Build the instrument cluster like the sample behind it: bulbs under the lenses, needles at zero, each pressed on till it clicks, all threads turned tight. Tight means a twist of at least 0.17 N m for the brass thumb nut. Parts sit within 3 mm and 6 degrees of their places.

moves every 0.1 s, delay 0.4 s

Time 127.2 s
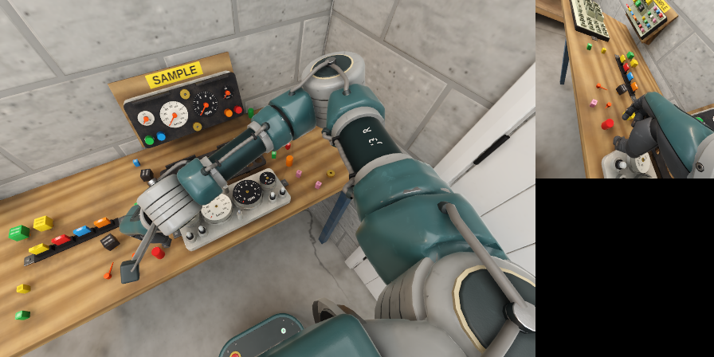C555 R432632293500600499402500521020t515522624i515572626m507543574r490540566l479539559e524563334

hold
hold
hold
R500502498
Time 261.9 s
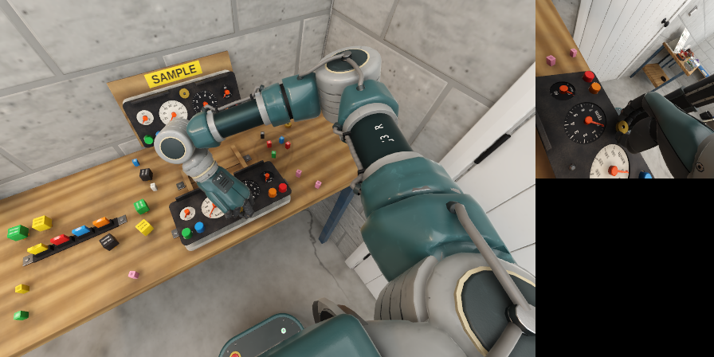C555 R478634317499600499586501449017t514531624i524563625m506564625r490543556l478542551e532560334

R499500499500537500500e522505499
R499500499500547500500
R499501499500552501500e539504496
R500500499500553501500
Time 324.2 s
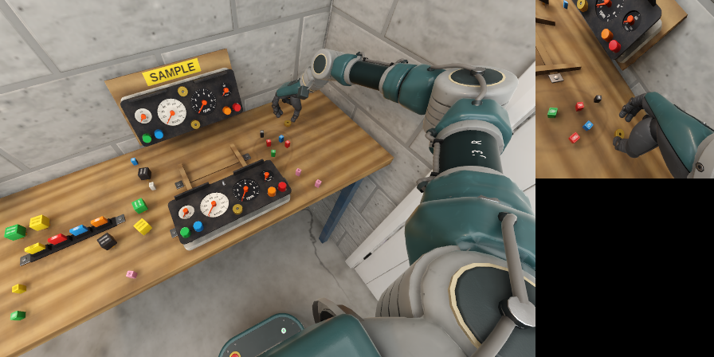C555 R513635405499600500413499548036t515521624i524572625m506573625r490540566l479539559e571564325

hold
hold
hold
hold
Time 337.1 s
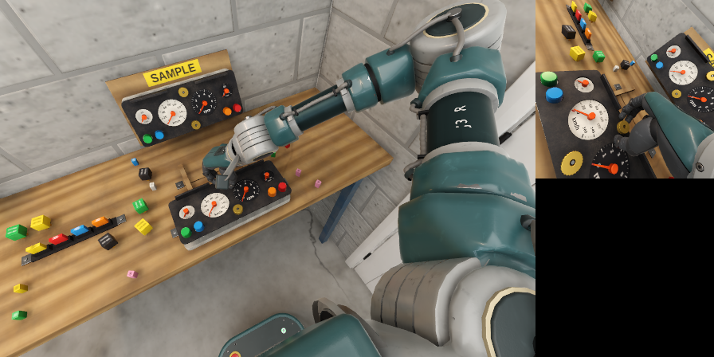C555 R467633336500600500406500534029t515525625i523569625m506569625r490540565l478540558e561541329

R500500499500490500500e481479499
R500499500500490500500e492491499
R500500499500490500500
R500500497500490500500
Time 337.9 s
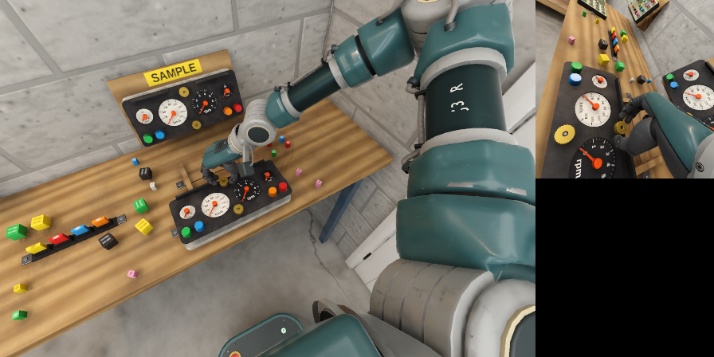C555 R467632337499600500400499503029t515525625i523569625m506569625r490540566l479539560e557534329

R500500499501469500500
R499500499500462500500e485523506
R499500499500452500500
R499500499500445500500e458514510
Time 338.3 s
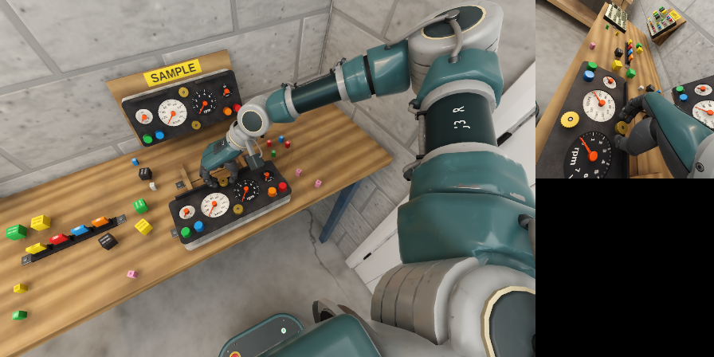C555 R467632337499600500403499474029t515525625i523569625m506569625r490540566l479539560e562548329

R499500499500444500500
R499499499501444500500
R500500499501444499500e449504503
R500500499501444499500e450496500
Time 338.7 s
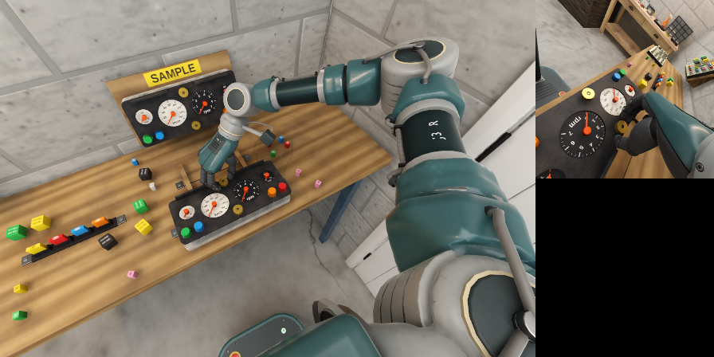C555 R467633337498600500441499419029t515525625i523569625m506568625r490540566l479539560e551556333

R499499500501444499500
R499500499501444499500e460496496
R500501499502444499500
R500499500502451499500e477490496
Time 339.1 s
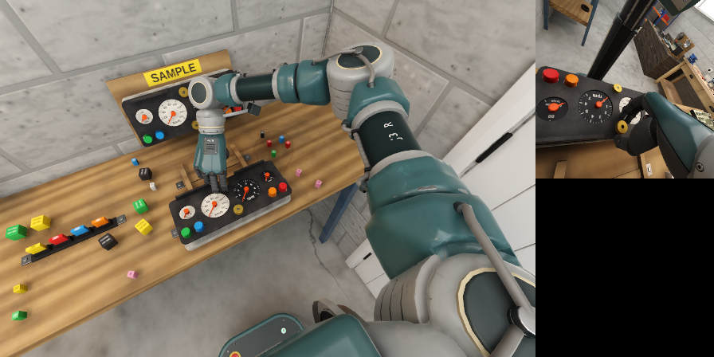C555 R467633337497600499520499402029t515525625i523569625m506568625r490540566l479539560e531558334

R500498500501463500500
R500499499501477500500
hold
R499500499501498499500
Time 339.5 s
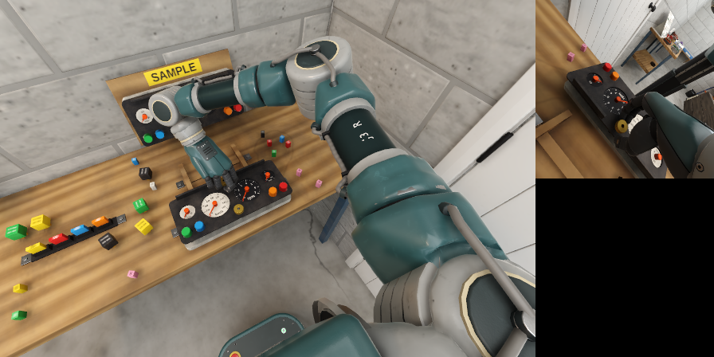C555 R467633337498600498584500446029t515525625i523569625m506568625r490540566l479539560e518555333

hold
Rt500501500i500501500
Rt500506500i500495500m500495500
R500500499500501500500i500491500
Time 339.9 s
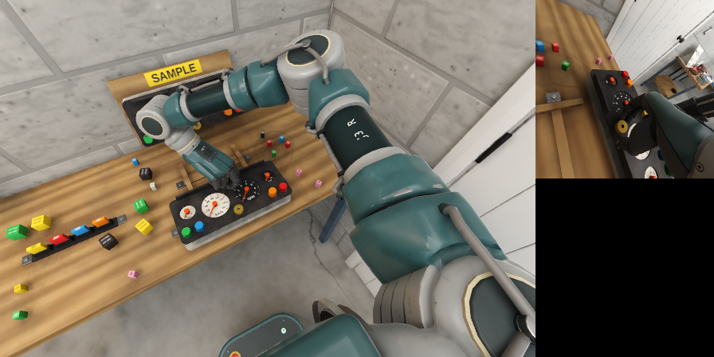C555 R467633337499600499594501465029t515525625i523569625m506568625r490540566l479539560e516554332

R500500500500502500500t500505500i500496500m500495500
R500499500500503500500t500501500i500501500m500499500
R499500499500503500500t501506498i500499499m500498499r500501498l500500499
R499500499501503500500t502511497i499496499m500495498r500500497l500500497
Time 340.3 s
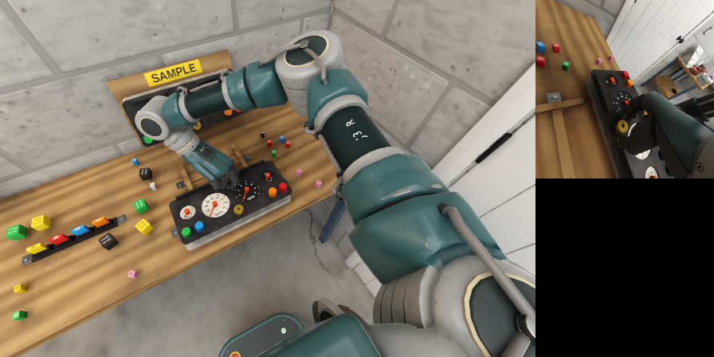C555 R467633337499600499594500465021t515529625i524566625m506565625r490540566l479539560e516554332

R500500499501504500500t501508498i499497499m500495498r500500497l501500497
R500500500500505500500i499496499m500494498r500500497l501501497
R500500500500513500500i500496499r500500497l501501497
R500499499500526500500r500500497e507503501
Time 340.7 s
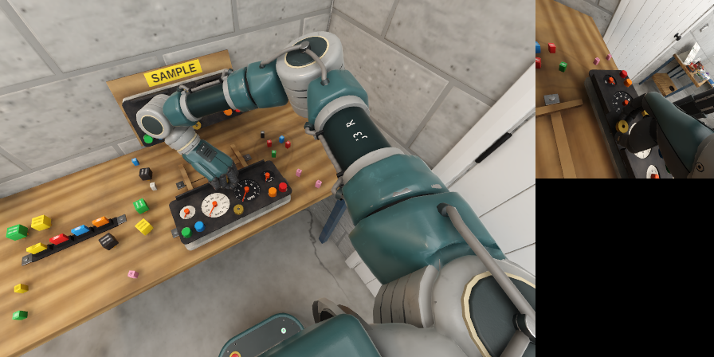C555 R467633337499600499592500460019t515531624i523565625m506565625r490540564l479539558e516555332

R500500499500540500500t502509498r500500497l500500498
R500500499501549500500t503510497i499496499m500493497r500500497l500500498e521509504
R500500499501553500500t503511497l500500498
R501499499500554501500i499495499r500501498l500501498e539503503
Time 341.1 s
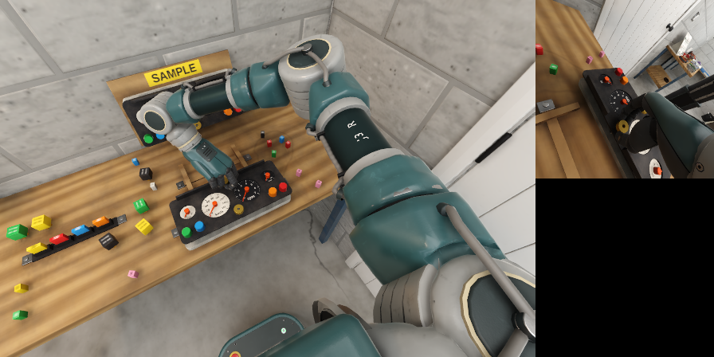C555 R467634337499600499581500442018t514531624i524565625m506565625r490540561l479540555e518556333

R501499499500554501500
R500500498500554500500e545499499
R500500498500554500500r499501499l500501499
R500499498501554501500e550495493
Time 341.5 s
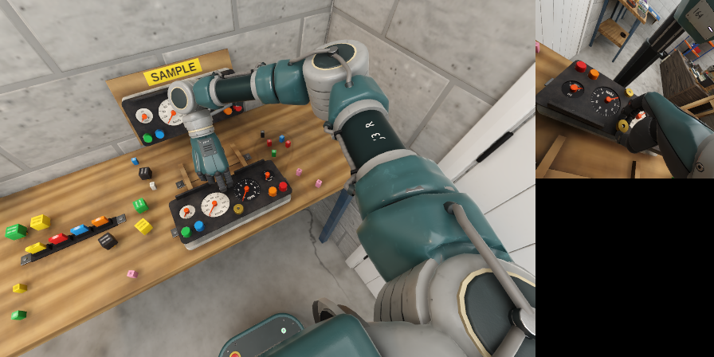C555 R467633338499600500517500401018t515532624i524565625m506565625r491540558l479540552e531558334

R500499498501553501500
R500499498500552500500r500502499
R499499498500545501500
R498499498501534501500e512474495
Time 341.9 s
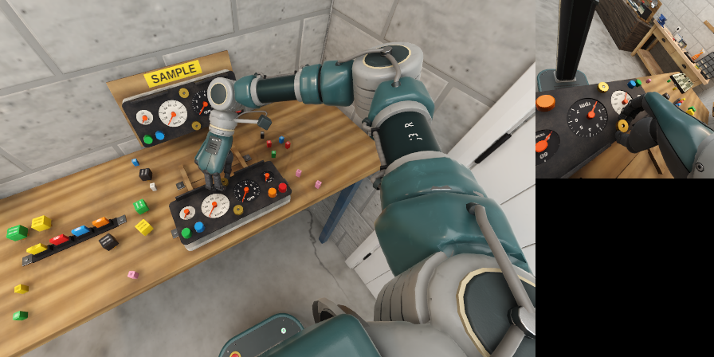C555 R467633338500600500440500420018t515532624i524565625m507564625r490541557l478541551e551557333

R498499498500526500500
R498499498500523500500
R498499499501523500500e488464499
R498499499501521500500e482463499
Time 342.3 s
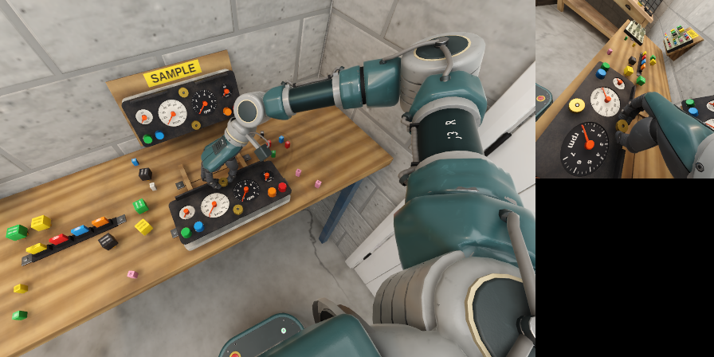C555 R467633338499600500404499473018t515532624i524564625m507564625r490543556l478542551e562549329

R499499498500518500500e490481499
R499499497499516500500
R499500498500516500500
R499499498500517500500
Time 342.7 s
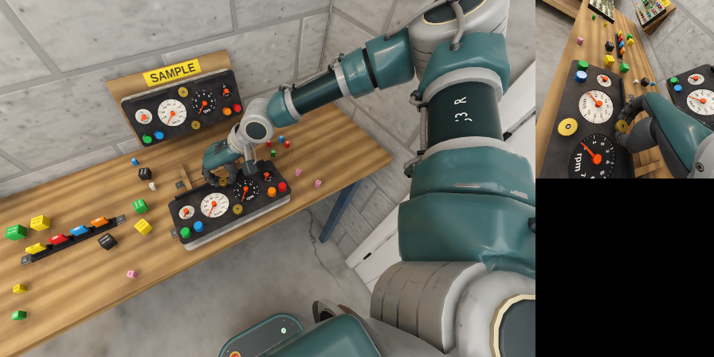C555 R467633338500600501400500506018t515531624i524564625m506563624r490543556l478542551e557535329

R499499498500517500500
R498500498500519500500
R499500498501530499500
R499499498501543499500
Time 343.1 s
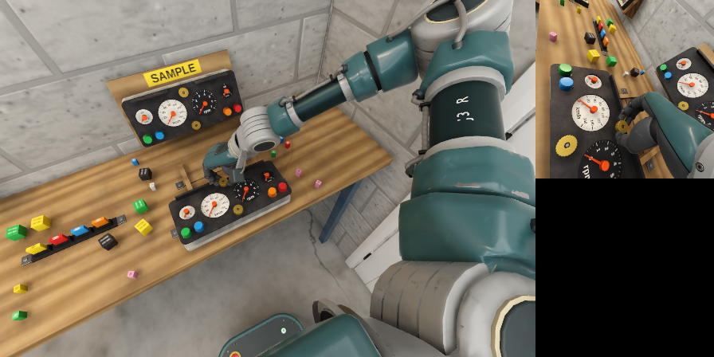C555 R467633337500600500404500529018t514531624i524564625m506563625r490543556l478542551e561541329

R498500499500550500500e478523509
R498500499500554500500e464515511
R498499499501555499500
R498499499501555499500e453516508
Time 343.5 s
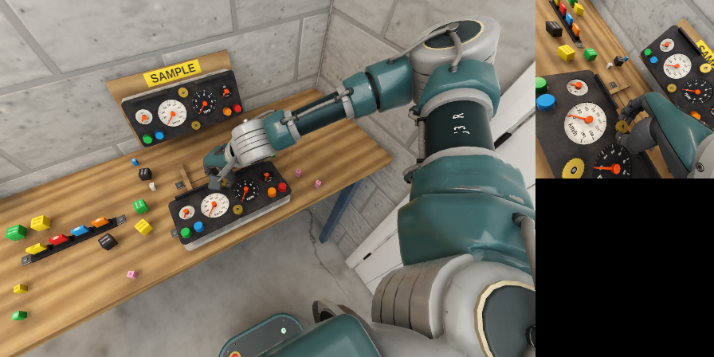C555 R467633337500600500426501567017t514531624i524564625m506563625r490543556l478542551e562551330

R498500499501555499500t504513496m499495499
R499499499500554499500e458519501
R499499499500545499500e466513499
R499499499500534499500e474501499
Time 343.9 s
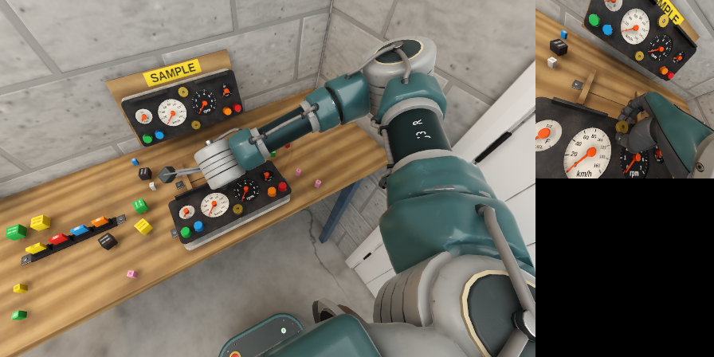C555 R467633337499600499497501600017t514531624i524563625m506563625r490543556l478542551e544558334

R499499499500520499500
hold
R500499499499502499500
hold
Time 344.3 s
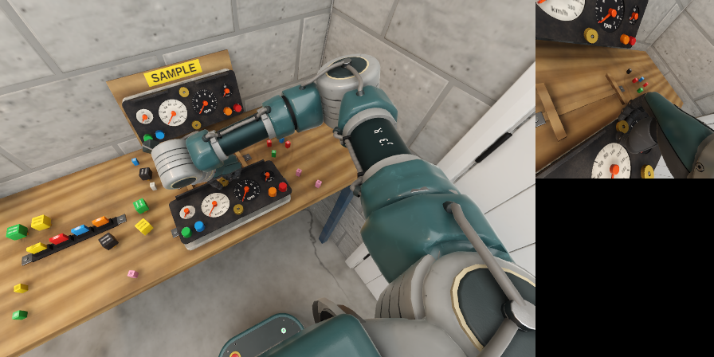C555 R467633337499600499559501581017t514532624i524564625m505564625r490543556l478542551e530562334

Rt503510497
R500499499500498500500t501504499i500498499m500498499
R500499499500496500500t500499500i500501500m500501500
R500499499499488499500t500499500e506493501
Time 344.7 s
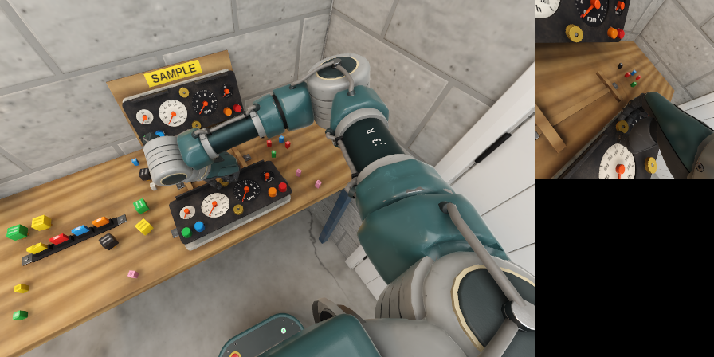C555 R467633337499600499565501576017t514532624i524564625m505564625r490543556l478542551e528563334

R499499498499477499500t500499500i500502500m500502500
R500499498500464500500t500498500i500503500m500502500
R501500498500453500500t500497500i500504500m500503500e536482501
R502500498499447500500i500501500
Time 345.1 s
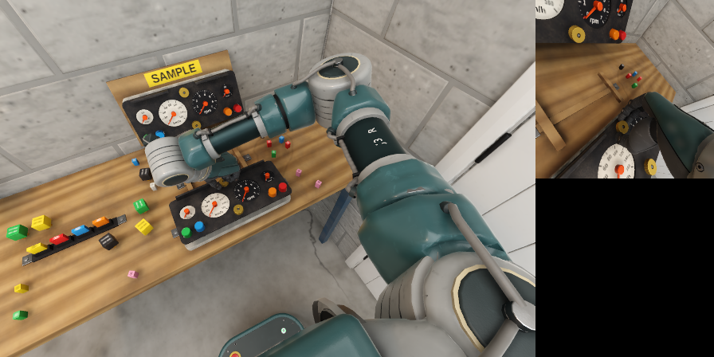C555 R467633337500600499557501582020t514530624i524565625m505565626r490543556l478542551e530561334

R501499498499445500500t501497500r500498504l500499503e549485494
R500499499500444500500i500500501m501500500r500499503
R500499499500444501500i500501500r500498506l501498506e544486488
R500500499500448501500i500501500r500499505l500499504e534483489
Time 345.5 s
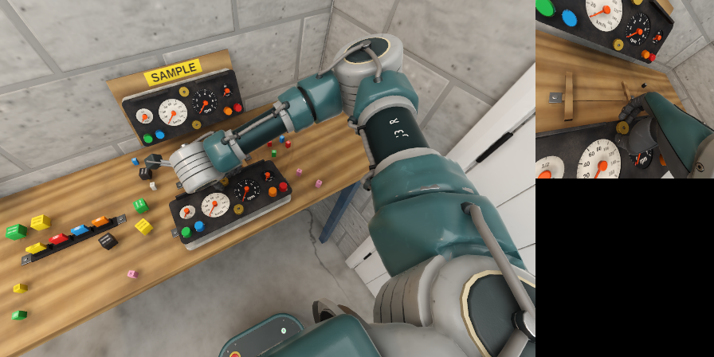C555 R467632337500600499495501600026t514527624i524568625m505569626r490543556l478542551e543553334

R500499499500452501500r500500504l500500503e517475492
R500499500500460501500r500500502l500500502
R499499501500475501500r500500502
R499499500499486500500
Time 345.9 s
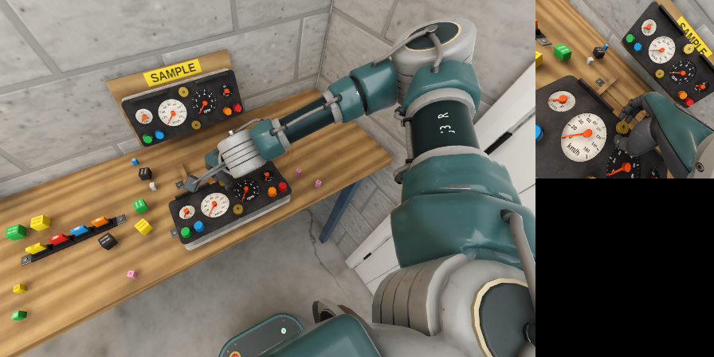C555 R467632336500600500423500564028t515525624i524568625m506569626r490541562l478539556e560547330

R499500499499490500500r500500502l501500501
R499500499500490500500r500499501
R500500499500490500500e480477499
R500499500500490500500e489488500
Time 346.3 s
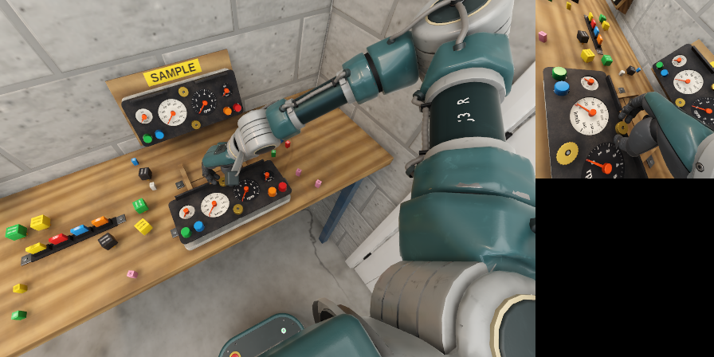C555 R467632337500600500403500526028t515525624i524569625m506569626r490541565l478539558e559536329

R500500499501490500500
R500500497500490500500
R500500497500489500500
R500500498500488500500
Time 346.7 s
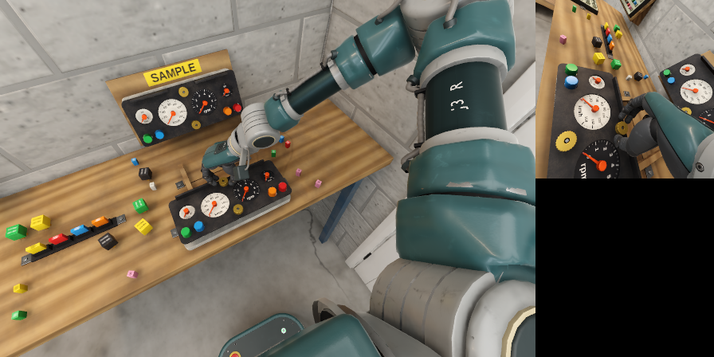C555 R467632337499600500401499511028t515525624i524569625m506569626r490540566l479539559e553529329

R500500499500482499500
R499500498500474499500
R500500498500469500500
R500500499500464501500
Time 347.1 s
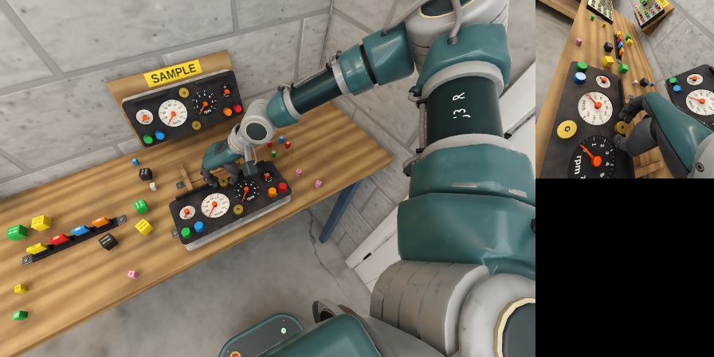C555 R467633337499600500400499495029t515525624i524569625m506569626r490540566l479539559e559539329

R499500499501455501500m500501500e475521508
R499501499501447500500
R498499499500444500500e453512509
R499499499500444499500
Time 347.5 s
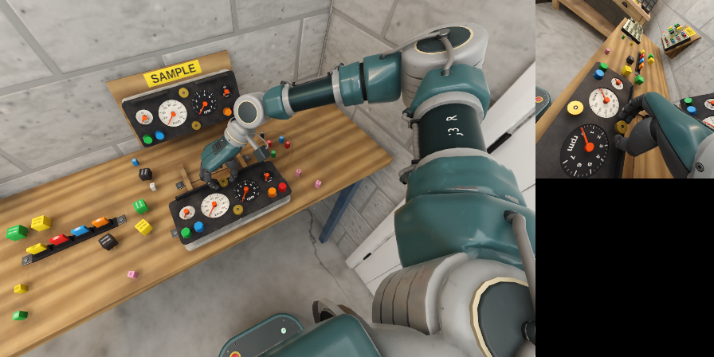C555 R467633337499600500412499453028t515525624i524569625m506568625r490540566l479539559e560553330

R499500499501444499500e447502504
R500501499501444500500
R499499500501444500500e455496498
R499499500501444499500
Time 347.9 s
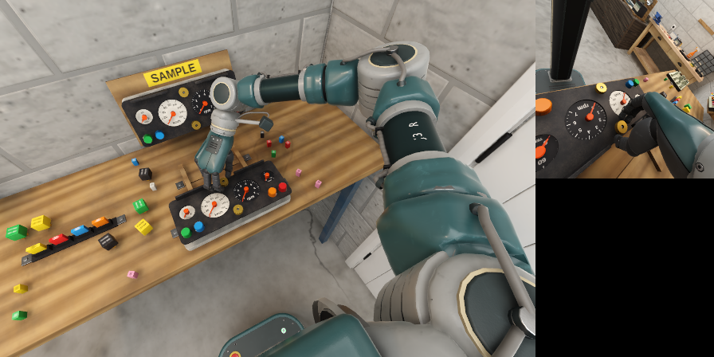C555 R467633337498600499473499404029t515525624i524569625m506569625r490540566l479539559e542559334

R499499500502444499500e464491496
R500500499502448499500
R500499499502459499500
R500499500501473499500
